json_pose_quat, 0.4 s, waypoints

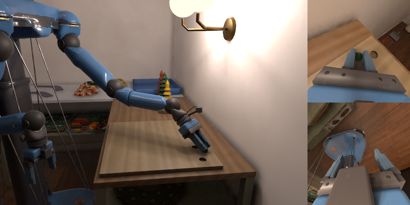R 202 -227 763, 0 0 -100, -8 -100 0, 94. L 824 -7 843, 69 -34 -64, -44 -90 0, 25. Base. Camera 794 -829 1276, -22 93 -29, 97 23 1
{"right": {"position": [0.202, -0.227, 0.763], "rotation": [0.002, 0.999, -0.042, -0.002], "gripper": 0.094}, "left": {"position": [0.824, -0.007, 0.843], "rotation": [0.096, 0.883, -0.205, 0.411], "gripper": 0.025}, "base": [0.000, 0.000, 0.000]}

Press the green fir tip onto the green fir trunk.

{"left": {"position": [0.824, -0.007, 0.891], "gripper": 0.000}}
